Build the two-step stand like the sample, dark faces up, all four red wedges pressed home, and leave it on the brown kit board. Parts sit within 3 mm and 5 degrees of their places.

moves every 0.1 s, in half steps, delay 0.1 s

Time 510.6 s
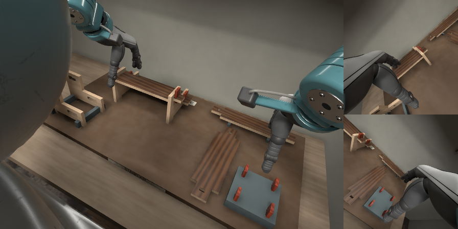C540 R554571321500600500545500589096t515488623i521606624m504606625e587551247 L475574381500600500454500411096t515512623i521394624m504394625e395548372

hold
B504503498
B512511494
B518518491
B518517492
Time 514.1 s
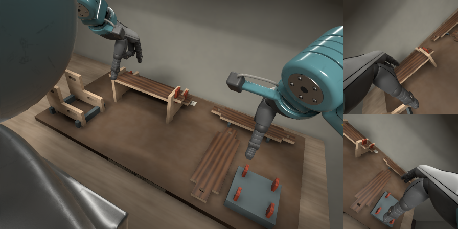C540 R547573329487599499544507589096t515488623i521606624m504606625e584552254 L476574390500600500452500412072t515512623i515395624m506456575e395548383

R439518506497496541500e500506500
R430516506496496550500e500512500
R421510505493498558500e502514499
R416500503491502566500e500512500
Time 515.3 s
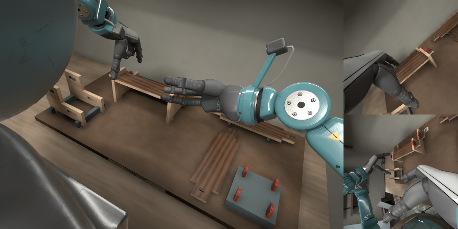C540 R506551343405473516490574566096t515488623i521606624m504606625e584561254 L476574390500600500452500412072t515512623i515395624m506456575e395548383

R568438590462548601500e498520510
R588450596465550597500e499518516
R604460598468554594500e496516526
R609470595469554587500e494518536
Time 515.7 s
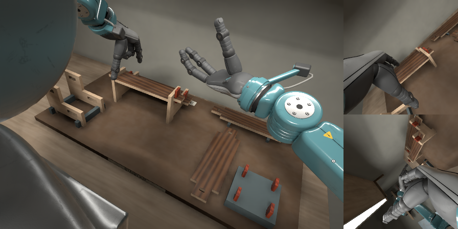C540 R526538365458429557457571556096t515488623i521606624m504606625e583564258 L476574390500600500452500412072t515512623i515395624m506456575e395548383

R607476585472552579500e492514545
R597486577473550572500e488512556
R581488566473548565500e485510564
R563498555468542559500e480508571
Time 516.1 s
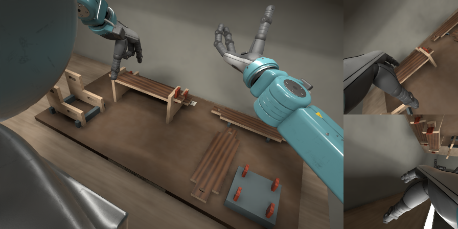C540 R550534383522438575444555562096t515488623i521606624m504606625e581567269 L476574390500600500452500412072t515512623i515395624m506456575e395548383

R540512545463536554500e476504573
R520524535457528550500e472502570
R501538522452518548500e469502567
R484552509445512547500e470500560
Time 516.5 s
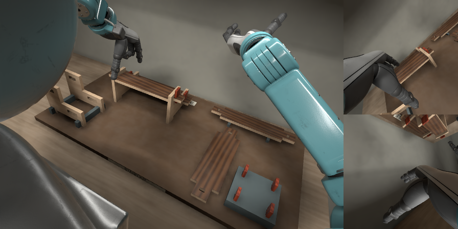C540 R556541391555479581436551557096t515488623i521606624m504606625e575568284 L476574390500600500452500412072t515512623i515395624m506456575e395548383

R474564496438506548500e470498555
R467568480436504551500e471496548
R467568467435504554500e475494538
R473562455437506555500
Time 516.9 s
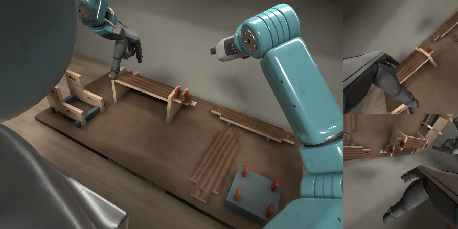C540 R550558387555538575419545536096t515488623i521606624m504606625e569567294 L476574390500600500452500412072t515512623i515395624m506456575e395548383

R483554448440510556500
R492542444444514556500
R500530443447518553500e502490499
R506522445452522548500e506488495
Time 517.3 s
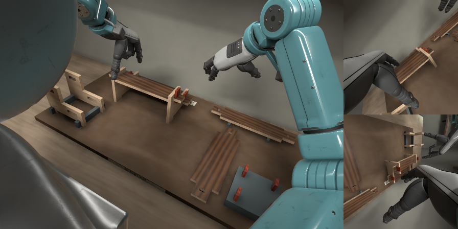C540 R547569374534583544407522530096t515488623i521606624m504606625e568566296 L476574390500600500452500412072t515512623i515395624m506456575e395548383

R508512450456524544500e507490492
R510504458462522537500e507492492
R508500465467518533500e506492493
R508498470473516528500e506494493
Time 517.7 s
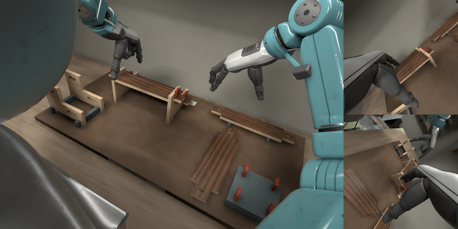C540 R548572363512598513409505541096t515488623i521606624m504606625e570564294 L476574390500600500452500412072t515512623i515395624m506456575e395548383

R506496475479514521500e506496493
R505496482484510514500
R502498490491506509500
hold
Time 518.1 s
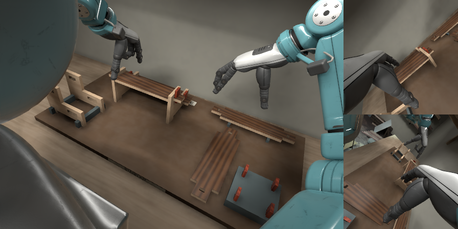C540 R548571359500600500412500548096t515488623i521606624m504606625e571564293 L476574390500600500452500412072t515512623i515395624m506456575e395548383

hold
hold
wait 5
R500504500 L490500502500492500500t500499500i500503501
R500510500 L477502504500484500500t500496501
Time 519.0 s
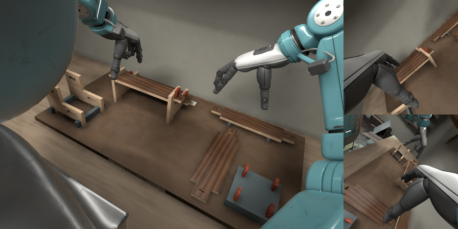C540 R548571359500600500412500548096t515488623i521606624m504606625e571564293 L475574390500600500453500412072t515512623i515395624m506456575e395548383

R500520500 L459502506500472500500t500497501
R500528500 L442504509500462500500e468482493
R500534500 L428504511500450500500e455464488
R500540500 L419504511500442500500e453456484
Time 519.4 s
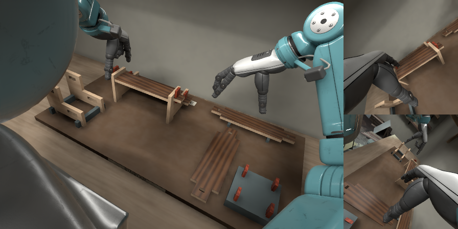C540 R548576359500600500412500548096t515488623i521606624m504606625e571567291 L465575392500600500475500403067t515509624i515397625m506456575e388544381

R500550500 L415506510500440500500e452452478
R500558500 L414506513498440501500e456454476
R502564499 L414504513498440501500e458460475
R502566499 L414504513501440502500e462460474
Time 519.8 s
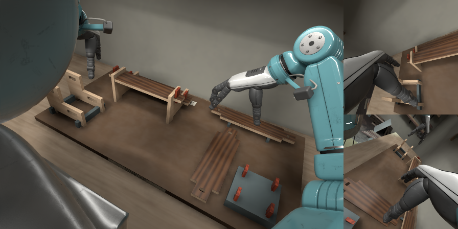C540 R548587359500600500412500548096t515488623i521606624m504606625e572574288 L447576394501600500520500402067t515509624i515397625m506456575e378535376

R500568500 L414506513501440502500e463466473
R500564500 L414504513500440500500e465470472
R500562500 L414506513500440500500e467472471
R500560500500498500500 L417508511498442501500e470474472
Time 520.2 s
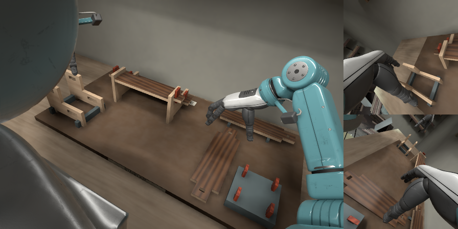C540 R548601359500600500412500548096t515488623i521606624m504606625e571581285 L428577397501600500561500421067t515509624i515397625m506456575e369528370

R500554500 L427522509498448501500e476492482
R500546500 L441536510501458502500e479510492
R500538500 L458550508501470502500e486522502
R500530500 L476556505501482502500e492522506
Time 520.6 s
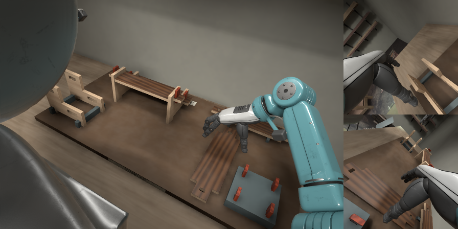C540 R548613358500600500412500547096t515488623i521606624m504606625e570586283 L413583399501600500585500447067t515509624i515397625m506456575e364529367

R500522500 L489550501
R500514500 L497536499500498500500
R500506500 L500520500
hold
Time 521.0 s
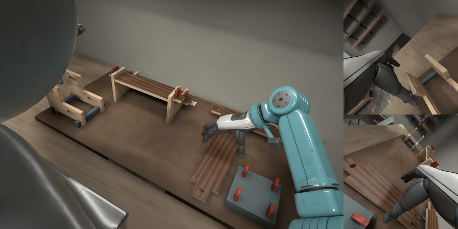C540 R548617359500600500412500547096t515488623i521606624m504606625e570587282 L411593399500600500588500453067t515509624i515397625m506456575e364533369

hold
hold
R500506500 L500506500
R499514498 L499514498
R497524499498502501500 L498524496
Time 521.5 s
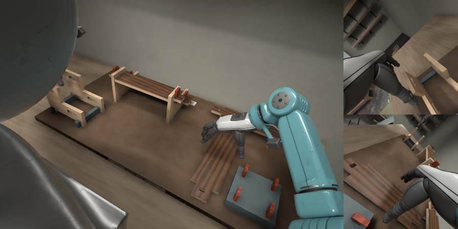C540 R548618358500600500412500547096t515488623i521606624m504606625e570588282 L411594399500600500588500452067t515509624i515397625m506456575e364533369

R499532498 L498532496
R499536498 L499534498
R500532500 L499532498
R498524501 L500524500
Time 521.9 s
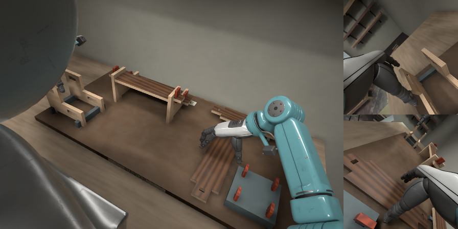C540 R548625358500600499412500548096t515488623i521606624m504606625e569591281 L410601399500600500588500452067t515509624i515397625m506456575e365536370

R498516501 L500516500
R500508500
L500502500
hold
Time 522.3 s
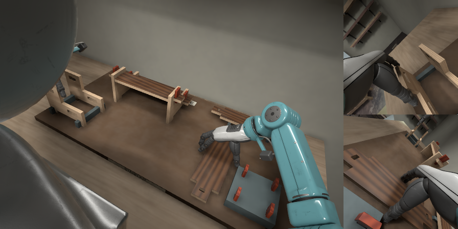C540 R548627358499600500412500548096t515488623i521606624m504606625e568592281 L410603399500600500588500452067t515509624i515397625m506456575e365537370

hold
R500502500499500498500 Lt500497501i500505501
Lt500495501i500508501
Lt500495500
Li500504500
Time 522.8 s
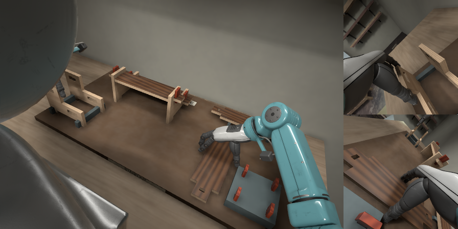C540 R548627358499600500412499548096t515488623i521606624m504606625e568592280 L410604399500600500588500452059t515504625i515405626m506456575e365537370

Lt500498500i500504500
Lt500496500i500504500
Li500504500
Li500504500
L500500500499500503500t500497500i500504500
Rm499500501 Lt500497500i500504500
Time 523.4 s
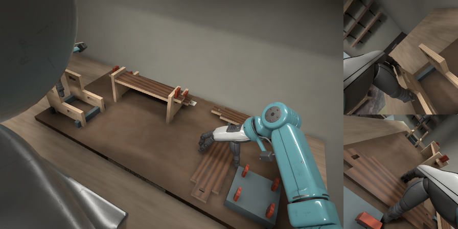C540 R548627358499600500412500548096t515488623i521606624m504606625e568592280 L410603399500600500588500452051t515499625i515411626m506456575e365537370

L501500502500500500500t500497500i500504500
Lt500501500i500499500
L500500500t500490500i500510500m500500498
Lt500478499i501521498m500500497
Lt501470498i502529496m500500497
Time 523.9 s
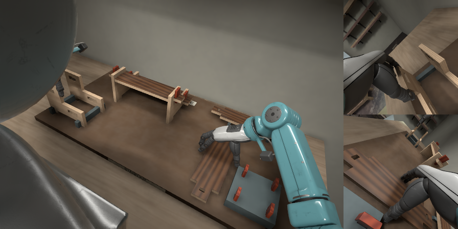C540 R548627358499600500412499548096t515488623i521606624m504606626e568592280 L410603399500600500588500452046t515497625i515414626m506456574e365537370

Lm500500497
Lt502469497i503530495m500500497
Rm500501500 Lm500500497
Lm500500497
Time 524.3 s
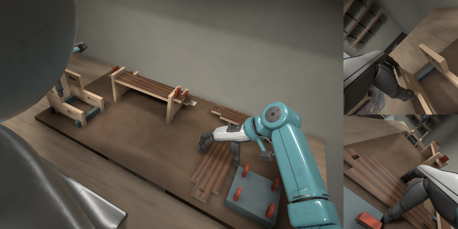C540 R548627358499600500412499548096t515488623i521606624m504606626e568592280 L410603399500600500588500452045t515495625i516415626m506456569e365537370

Rt501506501i500498500m500500499
Rt503516502i501495502m500499500 Lm501500497
Rt503517501i500494501m500484500
Rt502513500i500492501m500477500 Lm500500497
Rt502516498
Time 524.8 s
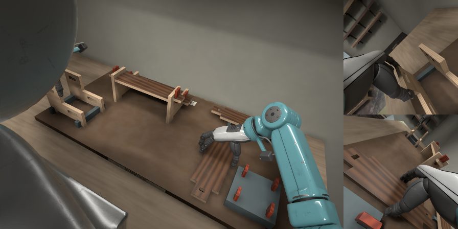C540 R548627358499600500412499548083t518502625i522600626m504600625e568592281 L410603399500600500588500452045t515495625i516415626m507456566e365537370

Rt502518497i500492501 Lm500499498
Rt502521497i500489500
Rt500522498i500486501m500487501
Rt498523498i500486501
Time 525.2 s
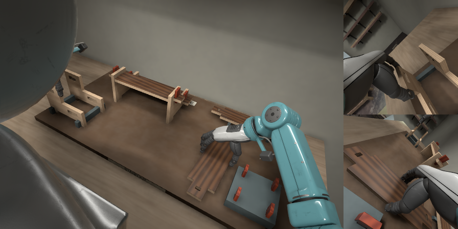C540 R548627358499600500412499548078t522505624i521598625m504597625e568592280 L410603399500600500588500452045t515495625i516415626m507455564e365537370

Rt497524499
Rt496525499m500486500
hold
hold
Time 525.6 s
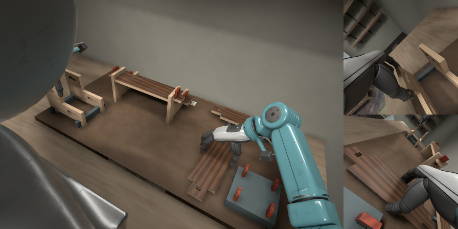C540 R548627358499600500412499548078t519504624i521597625m504597625e568592280 L410603399500600500588500452045t515495625i516415626m507455563e365537370

R502498499 L501494502
R502488499 L501486502
R500474500 L502474499
R500458500 L503464497e499482494
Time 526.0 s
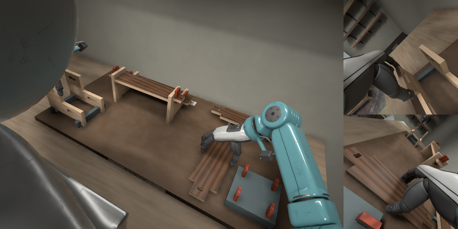C540 R548626358500600500412500548078t519503625i521597625m504597625e569591281 L410602399500600500588500452045t515495625i516415626m507455563e365536370

R500442500500502500500 L514460492e509472496
R504430500500504500500 L530462484e524474504
R513434500500514500500 L553468471e545470512
R525440502500526500500 L573476462e568466519
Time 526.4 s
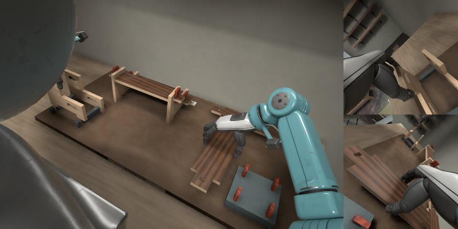C540 R549613358500600500413500550078t518503625i521597625m504597625e571585282 L415593396500600500588500452045t515495625i516415626m507455563e370530371

R538458502500538500500 L590484452500502500500e590458518
R549474502500548500500 L602490449500506500500e606448511
R555486501500554500500 L606494452497514499500e609456503
R558490502500558500500 L605498456497520499500e605460494
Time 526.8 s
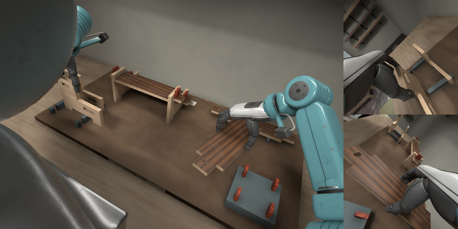C540 R557605359500600500433500574078t518503625i521597625m504597625e575582276 L435590386499600501586501449045t515495625i516415626m507455563e392520373

R558494502500558500500 L604502463499530498500e602468487
R558494502502558499500 L604502468500538500500e593480486
R560494501502560499500 L603502471500542500500e585494488
R558492502502560499500 L604504472499544498500e577500487
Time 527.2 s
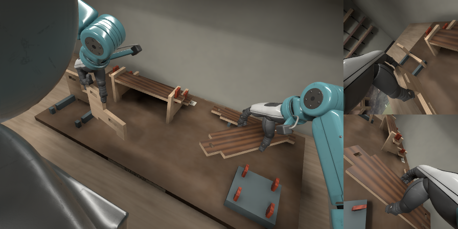C540 R570604359500600500471500596078t518503625i521597625m504597625e577582270 L458591378499600500572501430045t515495625i516415626m507455563e413516371

R559494504500560500500 L605504474499544498500e574510488
R558494502500558500500 L607504473499544498500t503470497i502530495m500500499e571522492
R556494503499556498500 L607506473499544498500e567520487
R552492503501552497500 L604504472499544498500
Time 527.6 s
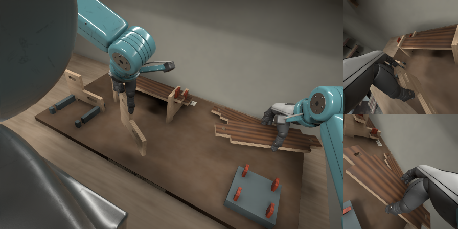C540 R583602360500600500515500599078t518503625i521597625m504597625e578580269 L481592372499600500545500411045t516495625i515415626m507455563e430519368

R540494501502542499500 L604504472501544497500
R529496500500530500500 L605504474501544497500
R516498501500518500500 L605504474500546500500e553538487
R507498501500508500500 L606502476500546500500e550558495
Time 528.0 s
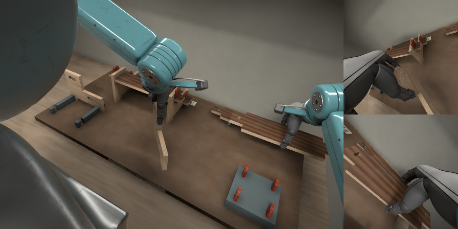C540 R591601360501600500543500590078t518503625i521597625m504597625e578579271 L504593366499600500514500401045t516495625i515415625m507455563e443524363

L606504476501544497500e552570494
Re500500500 L605504474501544497500e551574487
L603504475501544497500e552570479
L600506478499542498500e551556468
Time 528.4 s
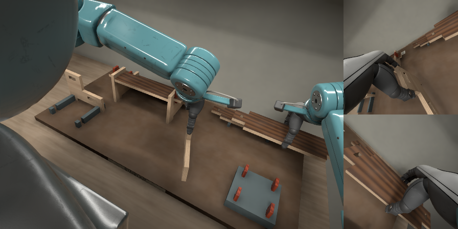C540 R592601360501600500544500590078t518503625i521597625m504597625e578579271 L527594360499600500480500402045t516495625i515415625m507455563e455539359

L588512482499536498500e543546465
L572518485501530497500e534542469
L549520491501520497500e523536478
L526522495501512497500t501470496e513526490
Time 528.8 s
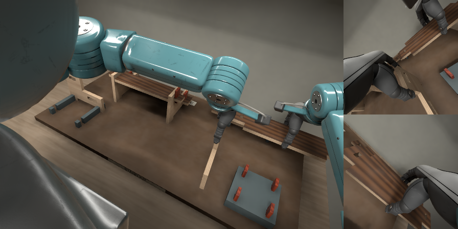C540 R592601360501600500544500590078t518503625i521597625m504596625e578580271 L545597355499600500456499410045t516495625i515415625m507455563e463548352

L512520501502506499500e505514496
L503512503
L500506500
L498502501499500498500
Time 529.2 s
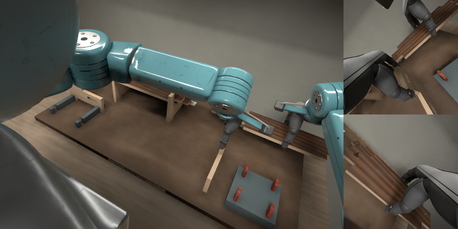C540 R592601360501600500544500590078t518503625i521597625m504596625e578580271 L547600355499600501453500412045t516495624i515415625m507455563e464550351

R500500500
hold
L500500500
L500504500501500502500
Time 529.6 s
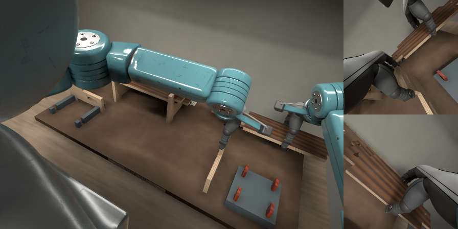C540 R592601360501600500544500590078t518503625i521597625m504596625e578580271 L547600355500600500453500412045t516495624i515415625m507455563e464551352

L502510499
L502514499499500503500t500470497
L500514500
L500510500
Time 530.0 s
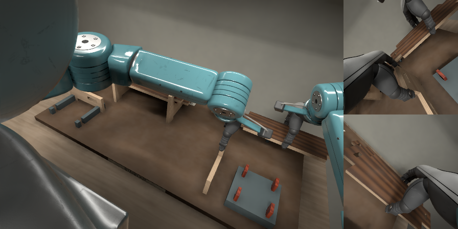C540 R592602360501600500544500590078t518503625i521597625m504596625e578580271 L547603355498600500453499412045t516495624i515415625m507455563e464552351

L500506500
hold
hold
hold
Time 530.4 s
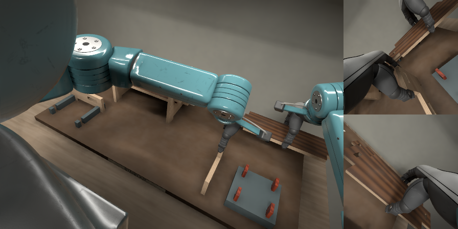C540 R592601360501600500544500590078t518503625i521597625m504596625e578580271 L547604355499600500453500412047t515497624i515414626m507455563e465552351

Lt501485500i501515499
Lt500499500i500500501
Lt500501500i500499500
Lt500501500i500498500
Lt500501500i500499500
Lt500502500i500498500
Lt500508500i500491500m500501504
Lt500513499i500486499m500501506
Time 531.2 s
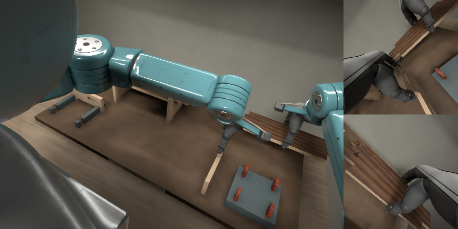C540 R592601360501600500544500590078t518503625i521597625m504596625e578580271 L547604355498600500453499412051t515499624i515411626m507455563e465553351

Lt500508500m500500506
Lm500500506
Lm500500506
hold
